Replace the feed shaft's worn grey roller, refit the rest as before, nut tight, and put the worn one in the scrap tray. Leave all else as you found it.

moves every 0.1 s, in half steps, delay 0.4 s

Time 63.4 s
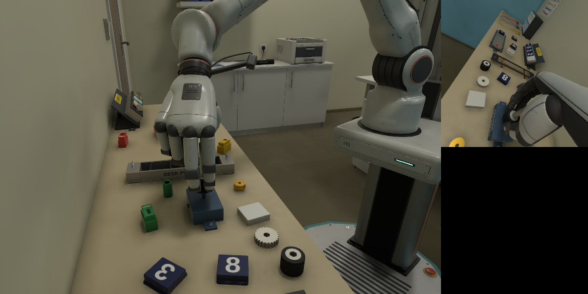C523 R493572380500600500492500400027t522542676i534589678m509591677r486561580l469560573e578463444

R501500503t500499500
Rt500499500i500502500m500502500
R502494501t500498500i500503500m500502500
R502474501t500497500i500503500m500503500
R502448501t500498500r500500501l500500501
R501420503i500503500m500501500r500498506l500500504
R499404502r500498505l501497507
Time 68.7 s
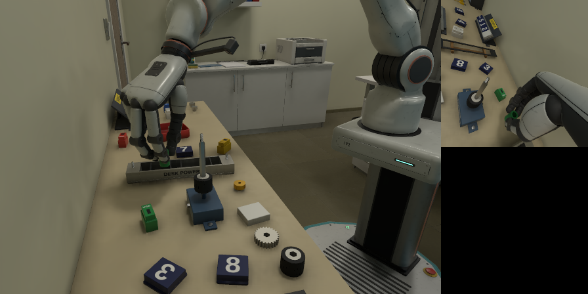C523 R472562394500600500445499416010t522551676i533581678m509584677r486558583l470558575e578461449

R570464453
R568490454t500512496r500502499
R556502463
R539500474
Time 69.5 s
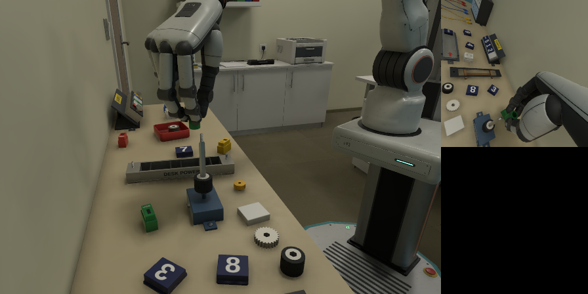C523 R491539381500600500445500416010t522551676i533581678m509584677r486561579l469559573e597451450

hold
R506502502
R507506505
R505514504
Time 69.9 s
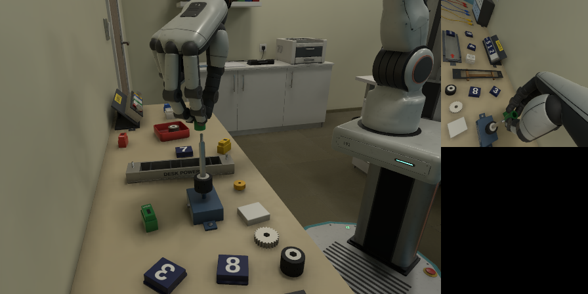C523 R493539380500600500445500416010t522551676i533581678m509584677r486561579l469559573e599450450

R501522503
R502530501
R502534501
R502540501
R501548503
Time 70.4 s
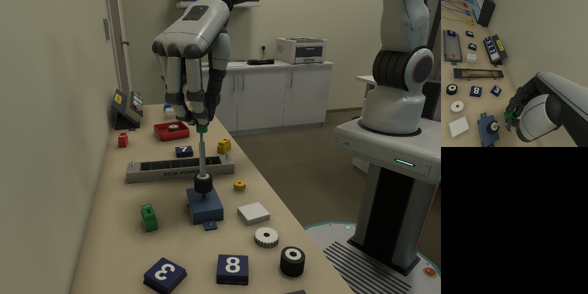C523 R493541380500600500445500416010t522551676i533581678m509584677r486561579l469559573e599450450

R503558503
R501564503
R502554501
R502536501
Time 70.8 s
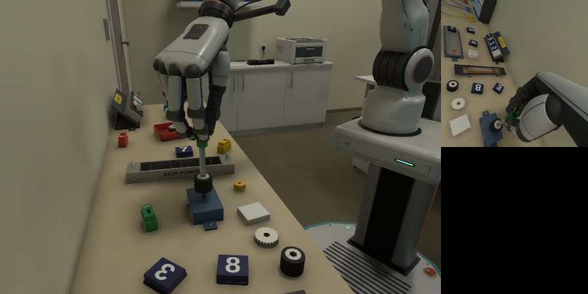C523 R493549380500600500445500416010t522551676i533581678m509584677r486561579l469559573e597451449

R504518501
Rt499512496
hold
hold
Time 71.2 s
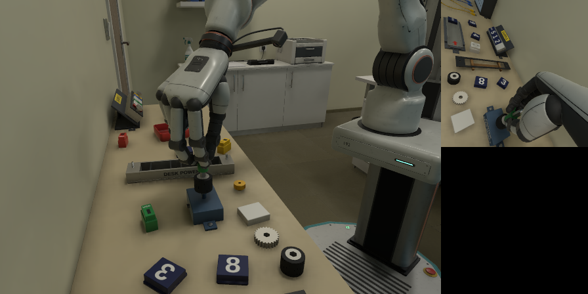C523 R493562380500600500445500416010t522551676i533580678m509584677r486561579l469559573e593453447

R501498503t500506499i500497499m500497499
Rt501500500i500501500m500499500
Rt500499500m500501500
R502498501t500499500i500502500m500502500
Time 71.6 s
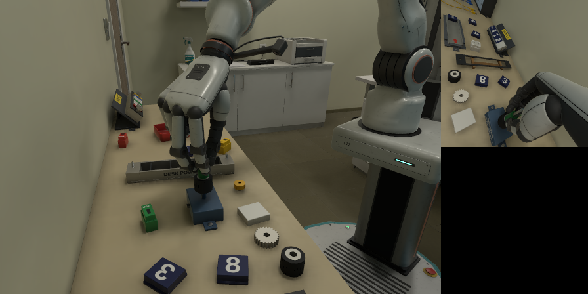C523 R493564380500600500445500416010t521550676i533580678m509584677r486561579l469559573e592454447

Rt500499500i500502500m500502500
R502494501t500498500i500503500m500503500
R502476501t500491500i500512500m500509500r500497504l501498503
R502454501t500486500i500516500m500514500r500496505l500498504
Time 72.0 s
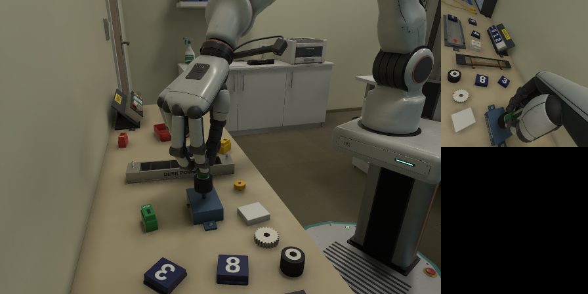C523 R493564380500600500445500416013t521549676i533581678m509584677r486561579l469559573e592454447

R502430501t500484500i500517500m500515500r500497509l501497508
R505418498t500490500i500510500m500508500r500499507
R520416480499500502500r500500506l500500504
R540432459498500506500l500500502
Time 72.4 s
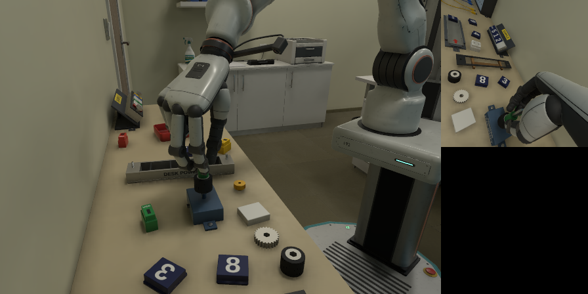C523 R493562380500600500445500416022t521545676i533587678m509590677r486560581l469559573e593453447

R558460440492500510500r500500503l501500503
R570484432490500511500l501500502
R573504429490500511500r500500502l501500502
R571510428488500509500
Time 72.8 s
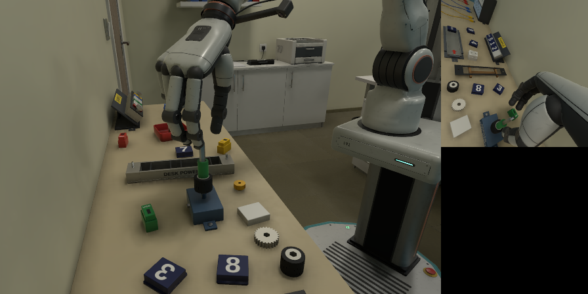C523 R495546378499600499445499416052t521530676i534603678m509603677r486557590l469556581e599450449

R568520429490500505500
R566530430493498502500
R559546437496498499500
R553562443500500494500
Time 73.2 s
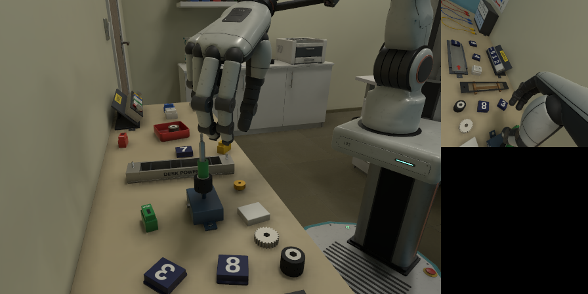C523 R508541363491599493445490417052t521530676i534603678m509603677r486557593l470556584e610447451

R539576457505500491500
R527588467510500491500
R514588480510500489500
R505582491510500489500
